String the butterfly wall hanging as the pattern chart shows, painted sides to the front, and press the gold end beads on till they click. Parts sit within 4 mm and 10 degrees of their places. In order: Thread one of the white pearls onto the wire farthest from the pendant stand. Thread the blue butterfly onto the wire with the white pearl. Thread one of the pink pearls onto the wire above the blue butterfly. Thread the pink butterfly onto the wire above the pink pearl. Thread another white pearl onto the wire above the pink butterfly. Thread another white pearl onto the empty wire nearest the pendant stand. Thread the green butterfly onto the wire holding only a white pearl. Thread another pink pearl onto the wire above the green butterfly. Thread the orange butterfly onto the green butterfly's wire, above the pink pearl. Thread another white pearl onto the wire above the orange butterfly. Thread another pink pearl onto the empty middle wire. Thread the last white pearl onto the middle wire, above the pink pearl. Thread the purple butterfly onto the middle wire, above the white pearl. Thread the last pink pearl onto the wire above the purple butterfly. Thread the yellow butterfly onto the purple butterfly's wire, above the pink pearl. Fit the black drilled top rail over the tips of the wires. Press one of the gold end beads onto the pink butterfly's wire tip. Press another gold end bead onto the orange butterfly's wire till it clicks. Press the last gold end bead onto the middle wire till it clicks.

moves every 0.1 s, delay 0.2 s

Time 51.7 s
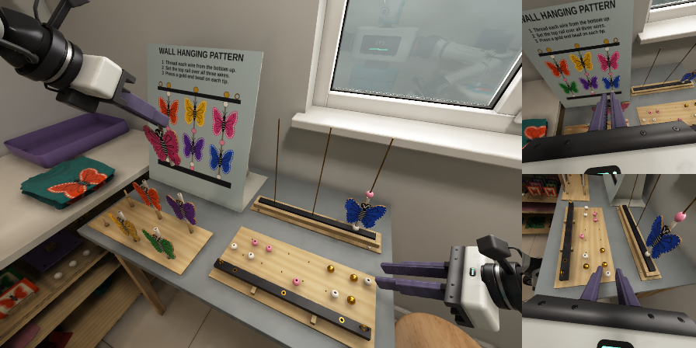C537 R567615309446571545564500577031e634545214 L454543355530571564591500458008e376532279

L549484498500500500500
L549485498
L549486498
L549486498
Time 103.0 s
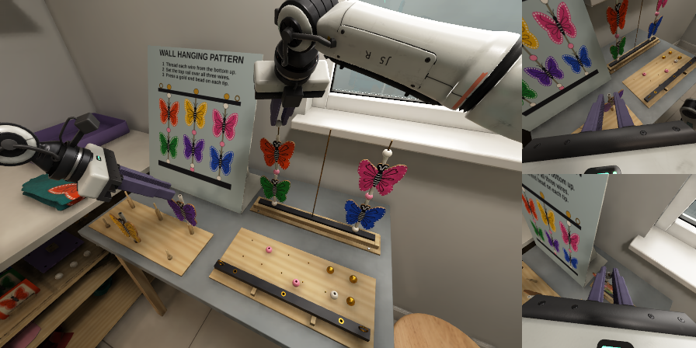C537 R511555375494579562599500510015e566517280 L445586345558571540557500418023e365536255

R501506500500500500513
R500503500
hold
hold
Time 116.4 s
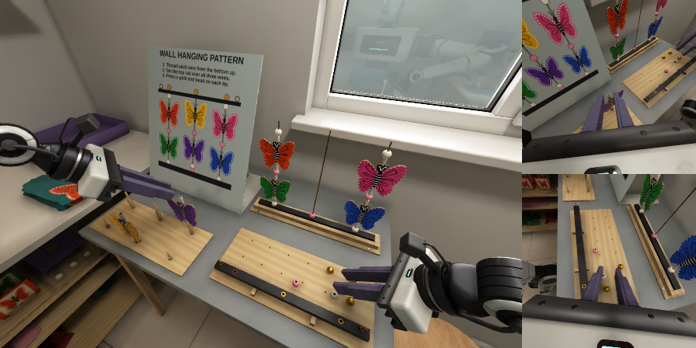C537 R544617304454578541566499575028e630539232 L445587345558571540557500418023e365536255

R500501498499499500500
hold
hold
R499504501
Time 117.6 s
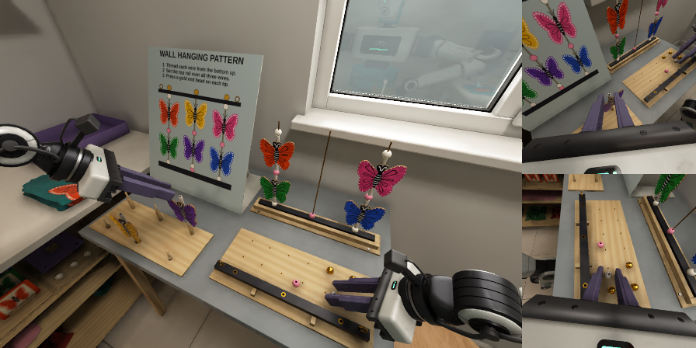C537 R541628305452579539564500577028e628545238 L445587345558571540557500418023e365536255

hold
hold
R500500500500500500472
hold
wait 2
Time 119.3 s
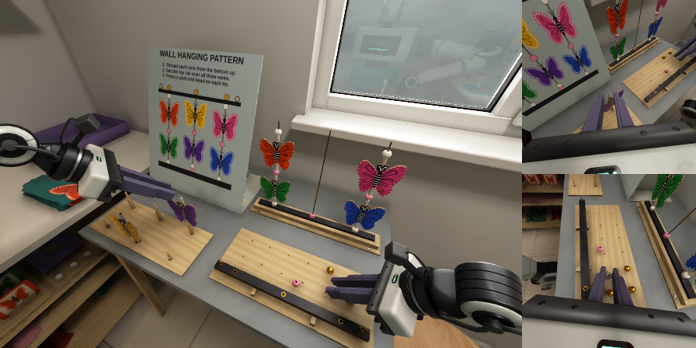C537 R540620306453579540565500576016e628539237 L445587345558571540557500418023e365536255

R499458522500508500500e494478509
R499457523500508500500
R499456524500508500500
R499457524500509500500
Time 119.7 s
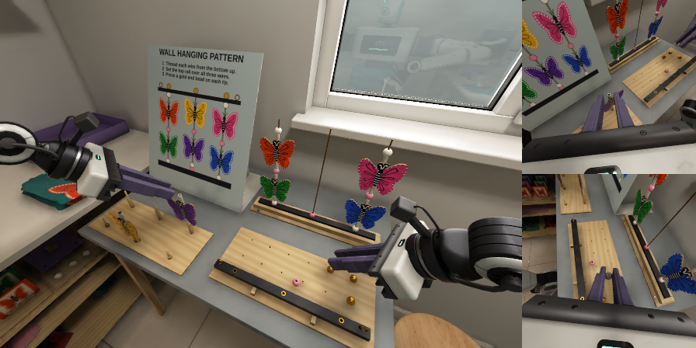C537 R540601315458579545573500569016e626529240 L445586345558571540557500418023e365536255

R499457525500510500500
R500458525501510500500e487476512
R500458526501510500500
R500458527501510500500
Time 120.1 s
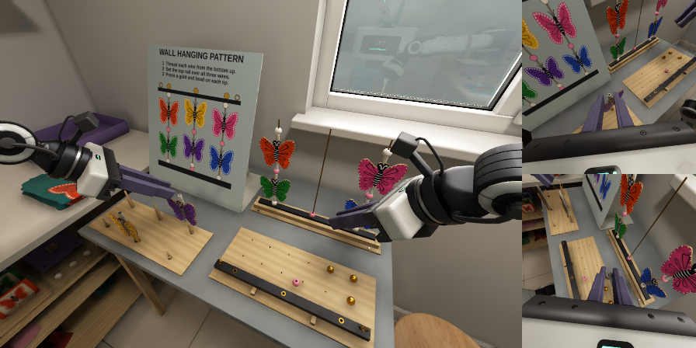C537 R540582326464579550582500558016e621520246 L445586345558571540557500418023e365536255

R500459527500511500500
R500460528500512500500
R499461529501513500500
R500464531501514500500
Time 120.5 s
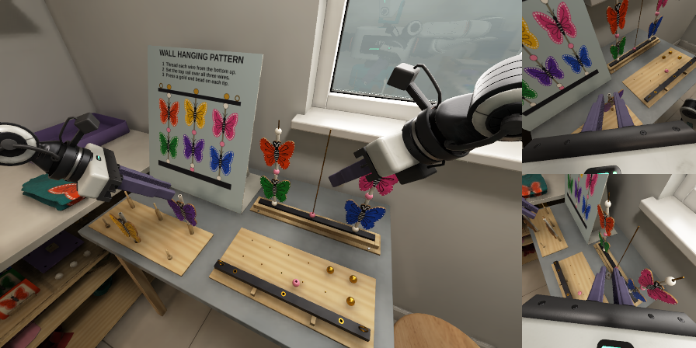C537 R540564338473579555590501543016e613511252 L445586345558571540557500418023e365536255

R500468532501515500500e470478516
R500478530500515500500
R500487527501514499500
R501496524501510499500
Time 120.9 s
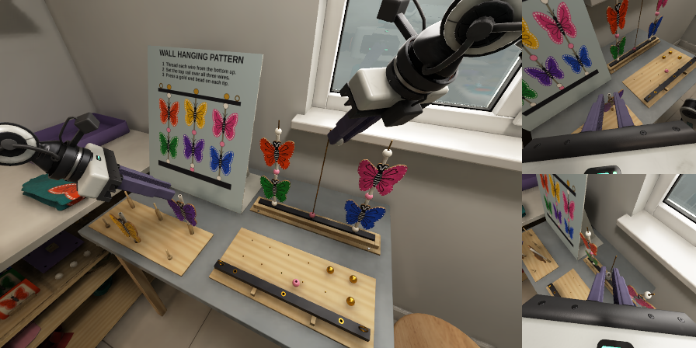C537 R540549351486579560597501523016e601503259 L445586345558571540557500418023e365536255

R500502519501506500500
R500505513
R500505507
R500503503
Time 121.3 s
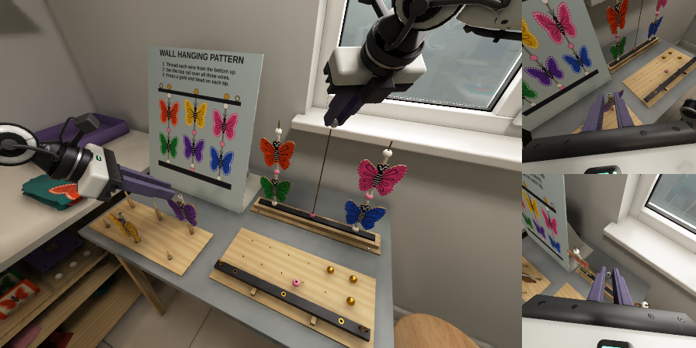C537 R539548361494579561600500510016e593503264 L445586345558571540557500418023e365536255

hold
hold
hold
hold
R500502500
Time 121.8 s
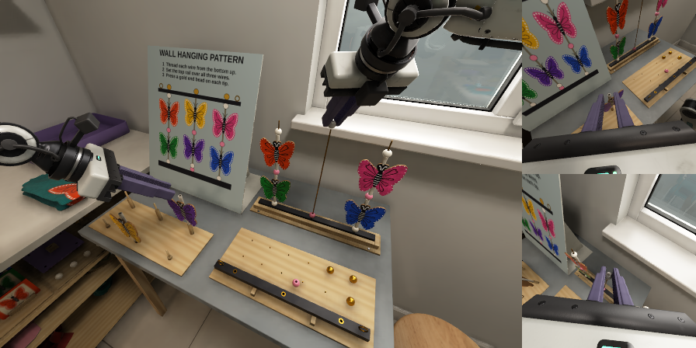C537 R540549362494579562600500510016e593503265 L445586345558571540557500418023e365536255

R500503500
R500504500
R500504500
R500504500
R500504500
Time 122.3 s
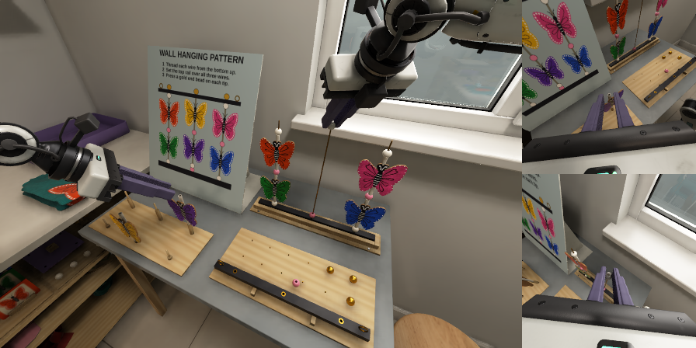C537 R539550362494579562600500510016e593504265 L445586345558571540557500418023e365536255

R500503500
hold
hold
R500507500 L502503502
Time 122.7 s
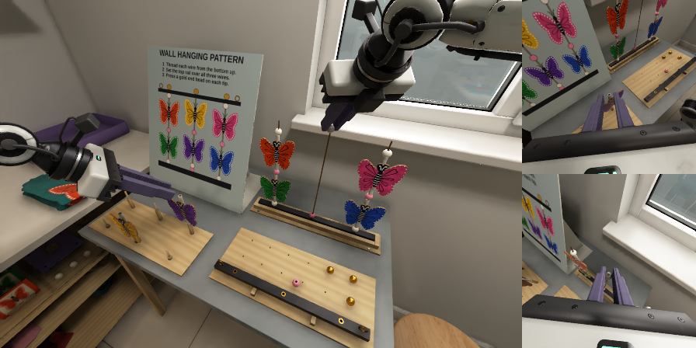C537 R539551362494579562600500510016e594504265 L445586345558571540557500418023e365536255

R500515500 L505506503
R500527500 L508510505
R500536500 L510512507
R500541500 L509512507
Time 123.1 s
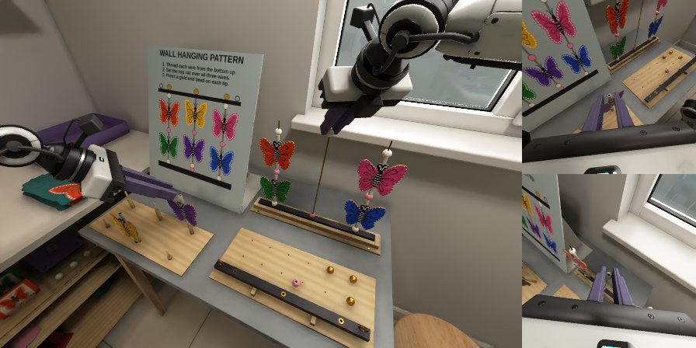C537 R539556362494579562600500510016e595507266 L447588346558571540557500418023e366537257

R501543500e502513505 L507509505
R500543500 L505505503
R499543500 L503503501500500500477
R500544500 L501502501
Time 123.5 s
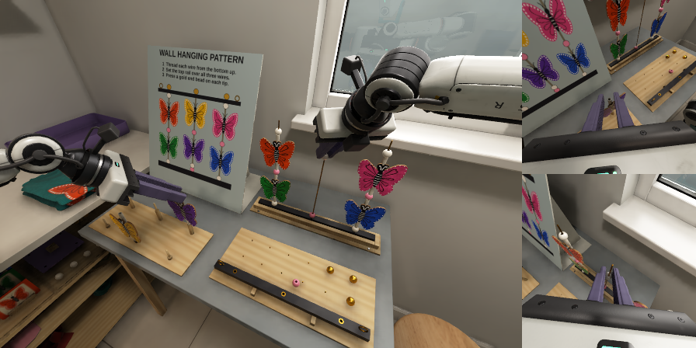C537 R540575362494579562600500510016e596513268 L450593349558571540557500418023e367539261

R500544499
R500544499
R500543500
R500542500e495520507
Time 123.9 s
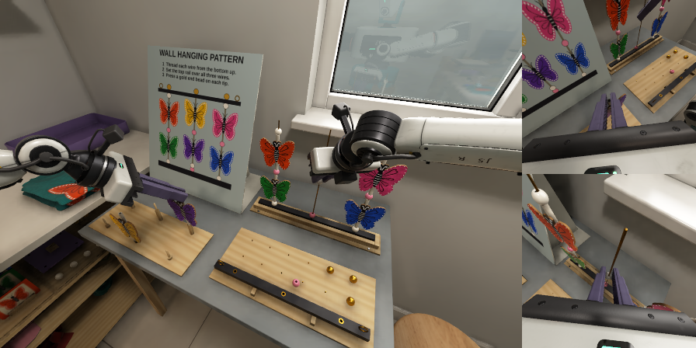C537 R539594362494579561600500510016e596523271 L451593349558571540557500418007e367539262

R500540500e495519506
R500534500
R500526500
R500516500
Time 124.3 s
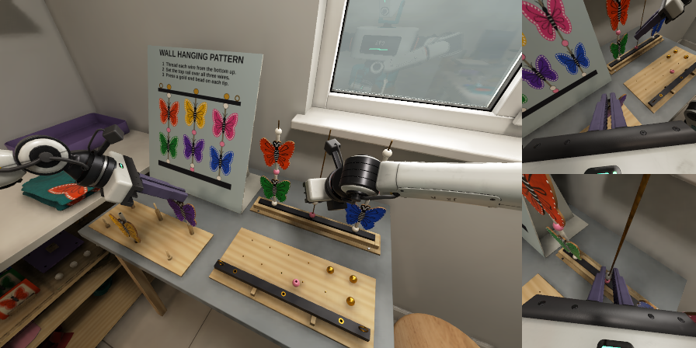C537 R539613362494579561600500510016e594532274 L451593349558571540557500418007e367539262

R500507500500500500512
R500502500
hold
hold
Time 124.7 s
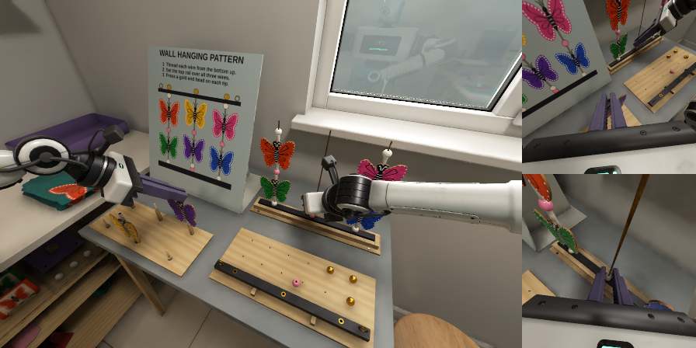C537 R539619362494579561600500510016e594535274 L451593349558571540557500418007e367539262

hold
hold
R500497497 L500496500
R501493493 L500491500
R501488487500501500500 L500485499
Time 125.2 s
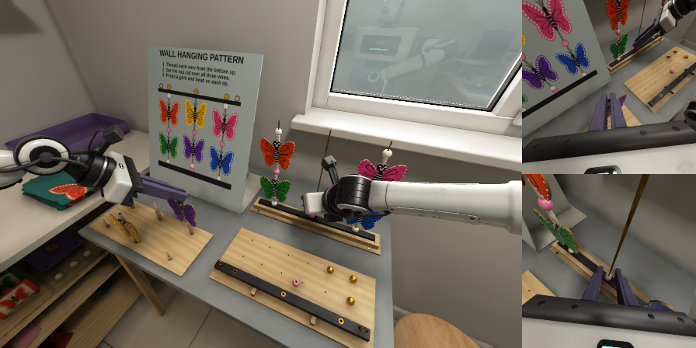C537 R539619362494579561600500510028e594535274 L451593349558571540557500418007e367539261

R500486480500502500500 L500480499
R497487473500503500500e509487493 L500475500
R494489467500505500503e507488494 L501473500
R489495461500507500500e502494498 L503471500
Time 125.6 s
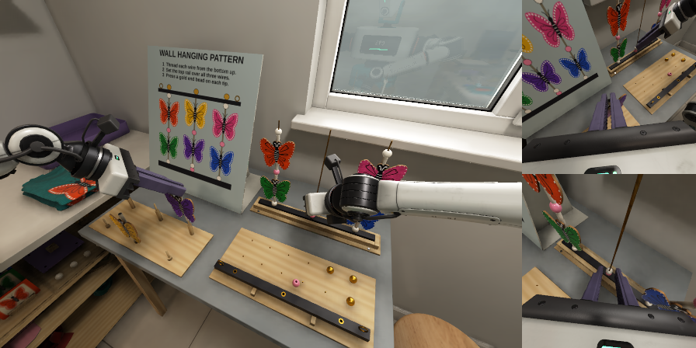C537 R539614355495578562600500508028e598530271 L451586349558571540557500418007e367538261

R485500458500507500500e494497503 L506470500
R482504456499507500500e491503506 L514469500
R481507456499507500500e486506509 L522468500500499500500
R480508457499506500500e482507511 L530468499
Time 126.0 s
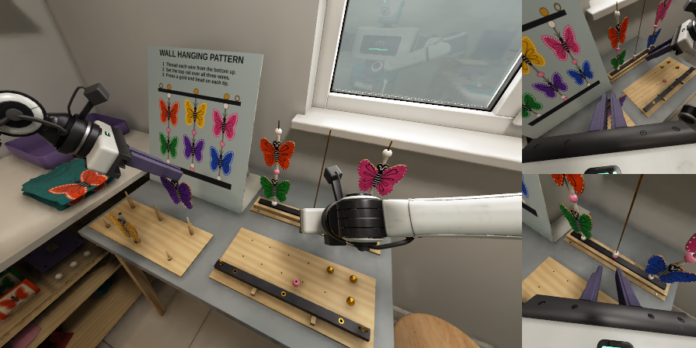C537 R534611337501578562600500498031e597529271 L453572349558571540557500418007e368538265

R480508458499506499500e477508513 L536469498
R482508460500506499500 L540471498
R484508465500505500500 L541472498e524491535
R488506475499503500500 L542472497e527485534
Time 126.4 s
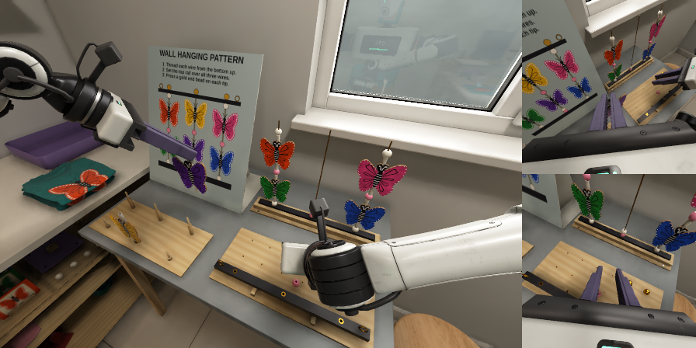C537 R525615318507578562599500488031e588533277 L467558348557571541558500418007e376538279

R493504484499502500500 L542473497
R497502491 L542474498
L543474497
L543474496
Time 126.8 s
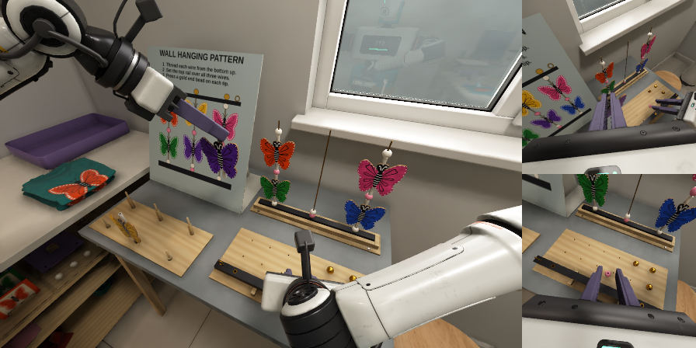C537 R521617308510579561599500484031e583536279 L486546347557571540558500418007e388532294

L542474496500500500500
L542475496
L542475496
L540477496
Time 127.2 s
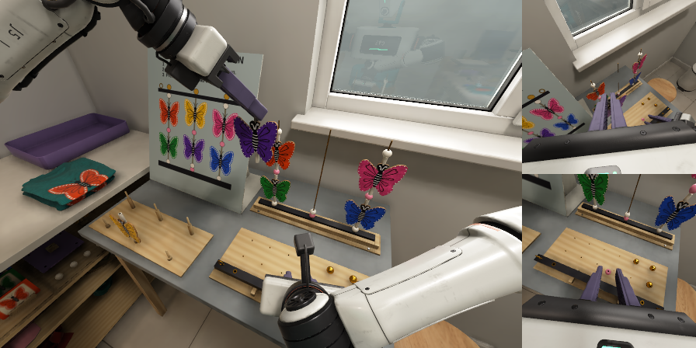C537 R521617307510579561599500484031e583536279 L505534345557572540558500418007e406524305

L535480496
L525485497
R499500500 L516491498
L508495499
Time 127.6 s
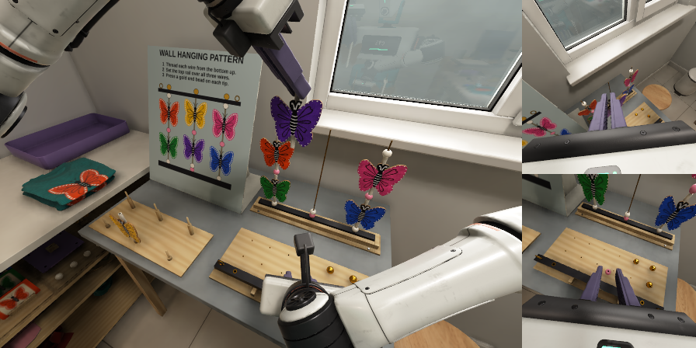C537 R521617307510579561599500484031e583536279 L521525344557572540558500418007e420516308

L502499500500499500500
hold
hold
L505500505
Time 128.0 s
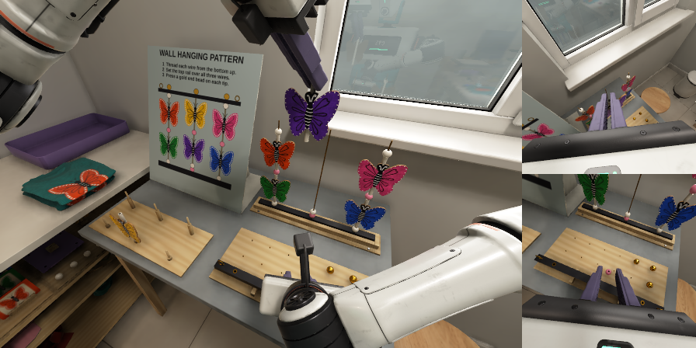C537 R521617308510579561599500484031e583536279 L524523343557572541558500419007e423515309

L511500511
L519501519
L525502525
L528502528
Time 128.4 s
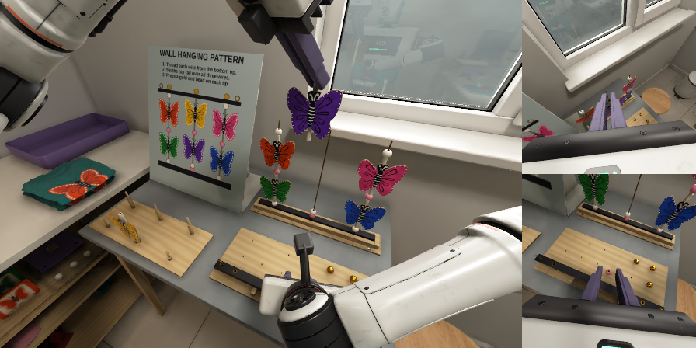C537 R521617307510579561599500484031e583536279 L528523347557572540558500419007e428514310

L527501528
L520500522
L513500514
R500500500 L506499507
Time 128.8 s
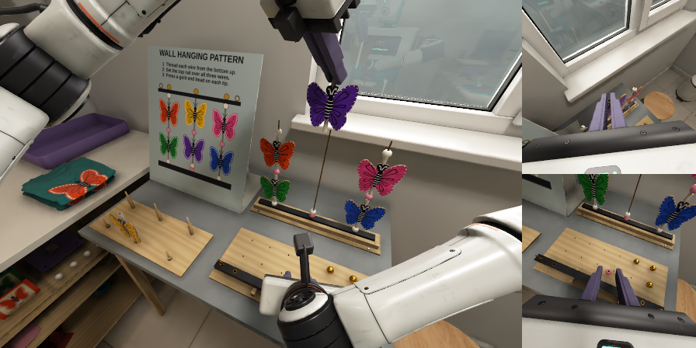C537 R521617307510579561599500484031e583536279 L539524358556572540558499419007e441514310

hold
hold
L500500499
hold
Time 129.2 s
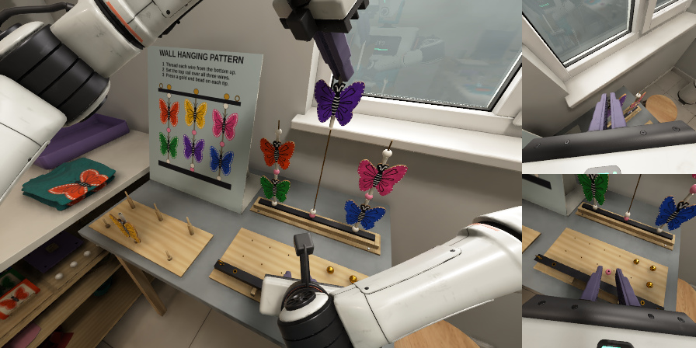C537 R521617308510579561599500484031e583536279 L542524361557572541558500419007e443513310

L500501500
L500503500
L500504500
L500504500
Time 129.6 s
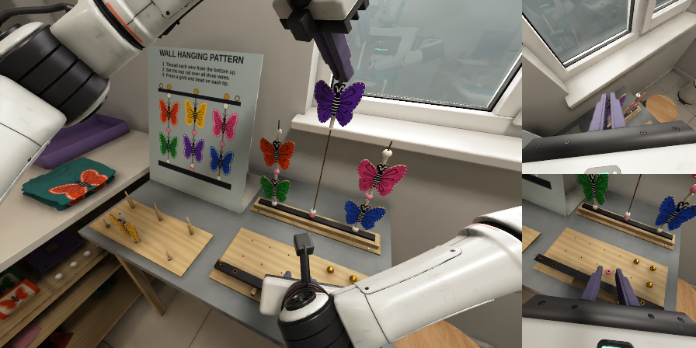C537 R521617308510579561599500484031e583536279 L542525361557572541558500419007e442514311

L500504500
L500504500
L500503500
L500502500
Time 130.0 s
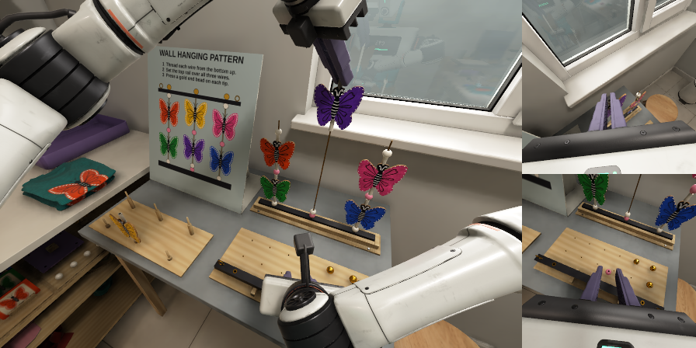C537 R521617307510579561599500484031e583536279 L542526361557572541558500419007e442515311

hold
hold
hold
R500505502 L500507500
R501510504 L500515500
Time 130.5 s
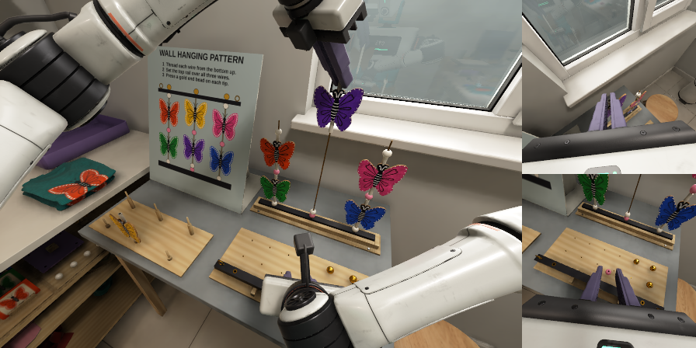C537 R521617308510579561599500484031e583536279 L542527361557572541558500419007e442515311

R501515507 L500525501
R502519509 L500533500e489512503
R501519509 L500539500500499500500e488515503
R501515507 L500540500e491520504
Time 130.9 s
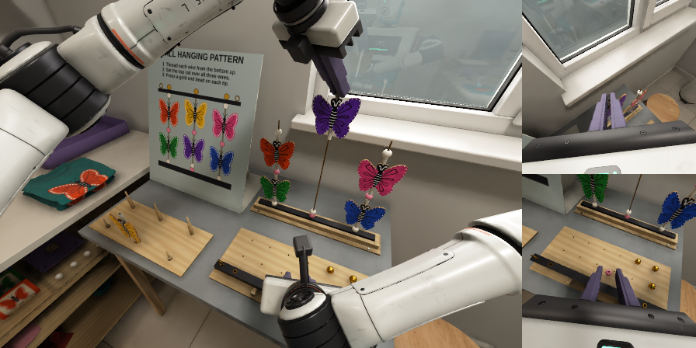C537 R521622310510579561599500484031e583540279 L542535361557572541559500419007e438520312

R501510504 L500542500499499500500
R501505503500500500469 L500542500
R500502502 L499542500500499500500
L499541500
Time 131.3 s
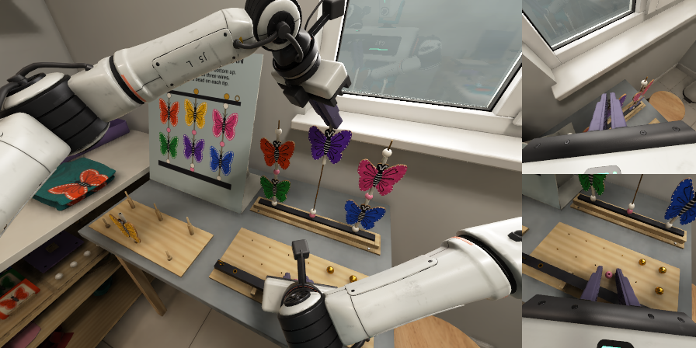C537 R522628313510579561599500484031e582543279 L542554361556572541560500420007e435529314

L500541500500499500500
L500541500
L500541500500499500500
L500538500
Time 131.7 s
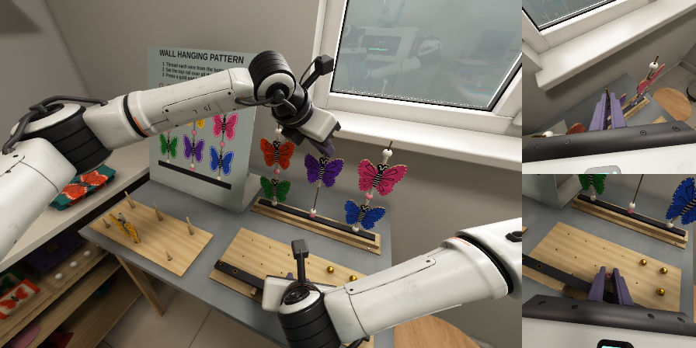C537 R522628313510579561599500484015e582543279 L542572361555572542561499421007e432538314

L500532500
L500524500500499500500
L500514500
L500506499500500501515
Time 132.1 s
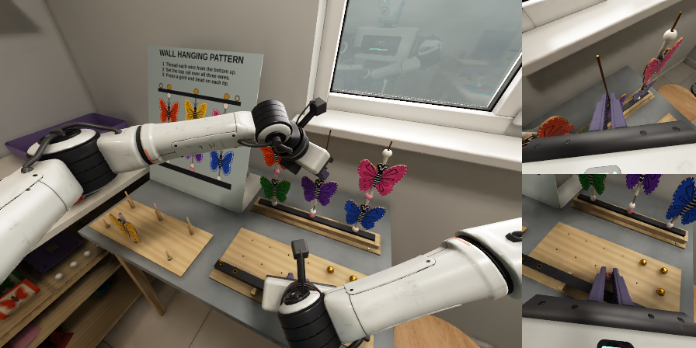C537 R522628313510579561599500484015e582543279 L542588361555572543562499421007e432546314

L500502499
L500501500500500500500
hold
hold
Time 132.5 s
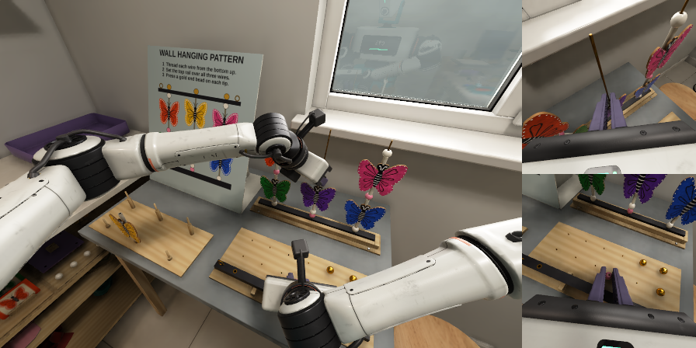C537 R522628313510579561599500484015e582543279 L542591361554572543562500422013e432546314

hold
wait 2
R500496500 L497497498
R500491500 L494493496
R501483501e502486500 L489488493
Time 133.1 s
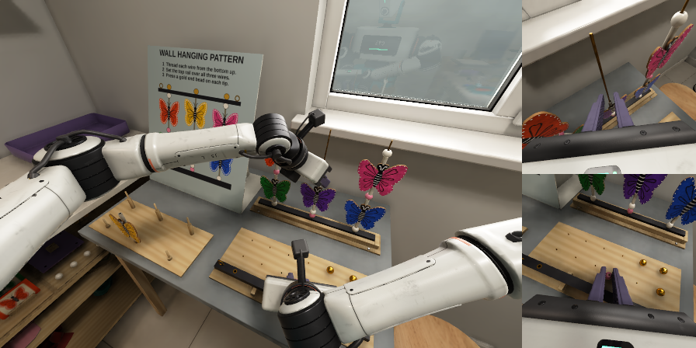C537 R522628313510579561599500484015e582542279 L541590361554572543562500422022e431546314

R501475503e504480499 L483485490e482489498
R502467507500498500500e508475496 L474484488
R504461512500496500500 L466486488500501500500
R504456516500495500500 L459490489
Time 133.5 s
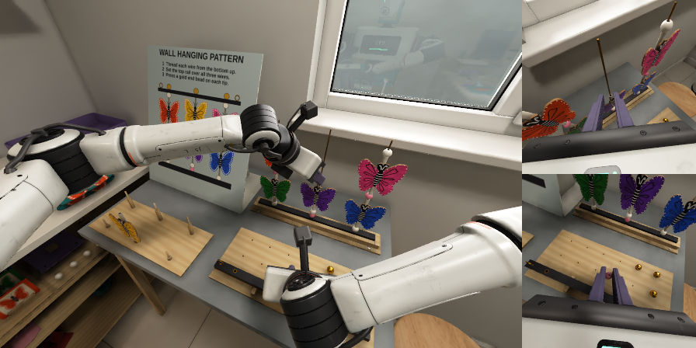C537 R522617315509579561599500485015e585534278 L533584357554572543562500422022e423542313

R506454518500495500500 L454495491
R506454520500494500500 L452498492
R507454521500493500500e517473483 L452500493499501501500
R508454522500493500500e515475483 L451502494499502501500
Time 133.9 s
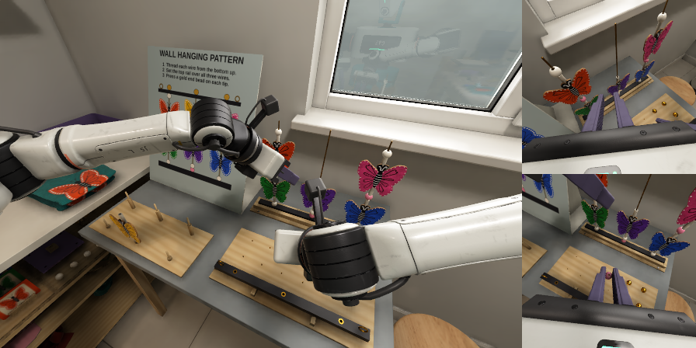C537 R524597322504579561600500494015e593522272 L514581352555571543562500421022e404542305

R508455523500493500500e514480484 L451504494
R508456524501492500500 L451506494
R509457525501492500500 L451507495
R510457526501492500500 L451507495500501500500
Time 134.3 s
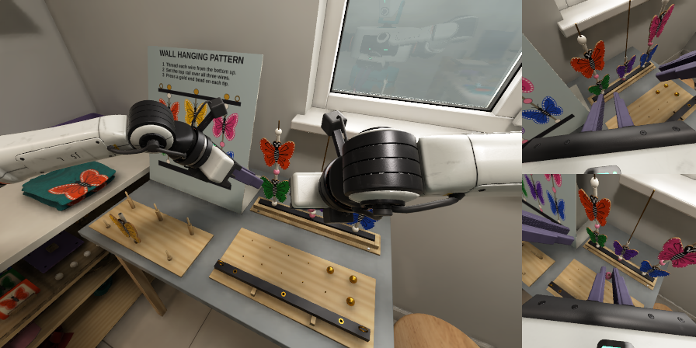C537 R528577333497579561600500505015e600513265 L492583349555572542560500420022e386542291

R510458527500491499500 L451508495
R510459528500490499500 L452508495
R511462530501490500500 L452508495
R512469531501490500500 L452509495499501500500
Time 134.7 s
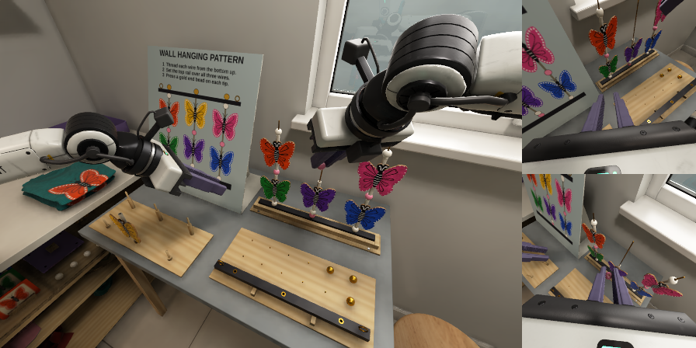C537 R532558345489579560598500519015e602510262 L470586347556572542560500420022e372541273

R512478530501490500500 L451509495
R510489526501492500500 L451509495500501501500
R508497521501495500500 L452508494
R505502515 L452508493500501500500e493497470
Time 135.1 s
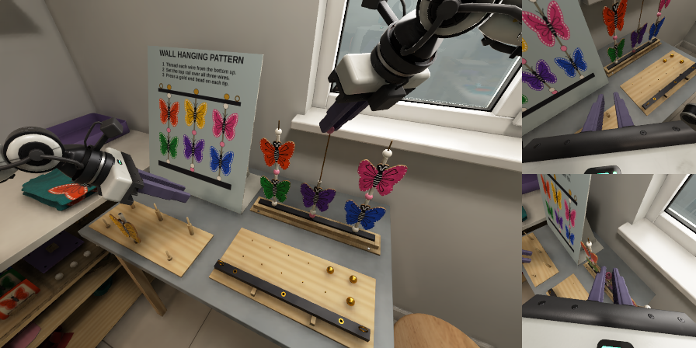C537 R537548357480579558594500533015e600511264 L448589345556572541559500419022e366537256

R503504508 L451508493
R502502503500500499500 L452507493
L453507492500501500500
R500500500 L456506493
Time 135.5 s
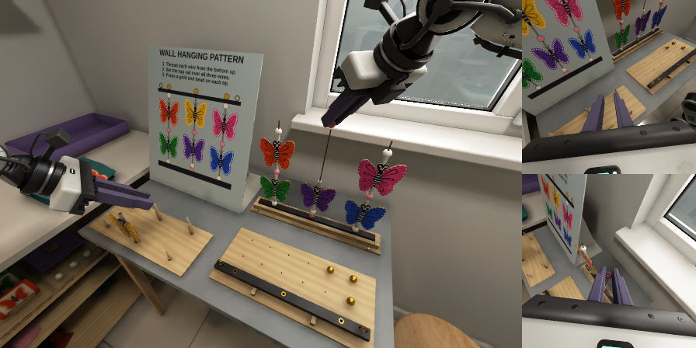C537 R539548362479579558594500535015e599513266 L426593342557571541558500419022e364536243

L461505493
L471503495500500500500
L481502497
L491501499
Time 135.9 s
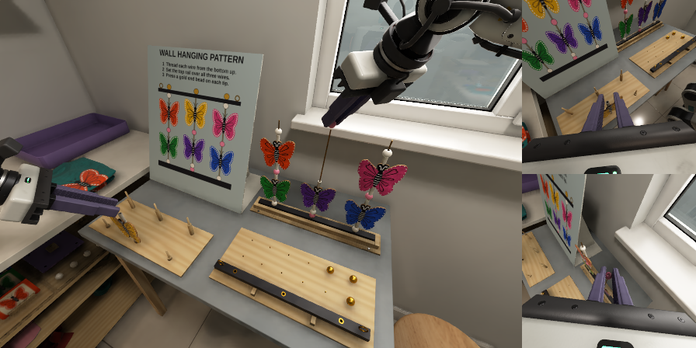C537 R539548362479579558594500535015e599513266 L409595339558571541558500418022e363535237

hold
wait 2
R500501500
R500503500
R500504500
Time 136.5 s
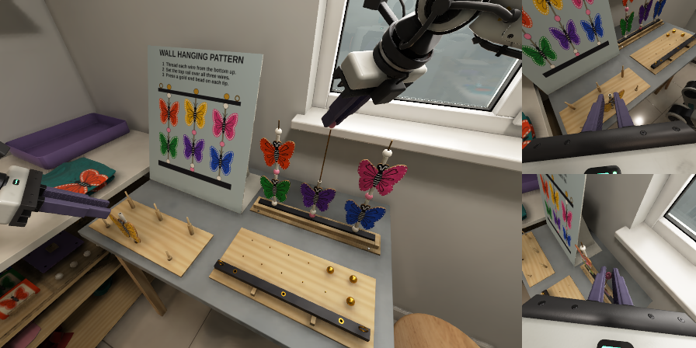C537 R539548362479579558594500535015e599513266 L407595338558571541558500418022e363535237

R500504500
R501505500
R501505500
R500503500
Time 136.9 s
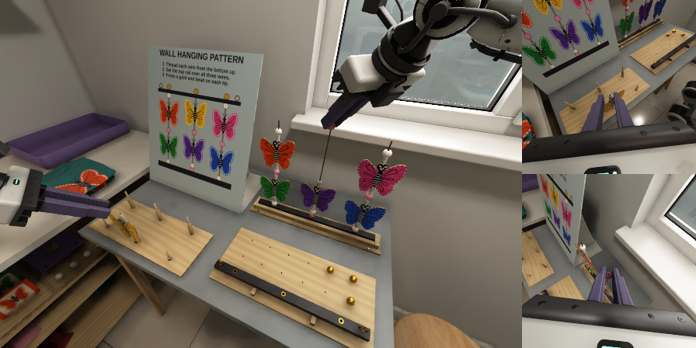C537 R539550362479579558594500535015e600513266 L407595338558571541558500418022e363535237

R500502500
hold
hold
hold
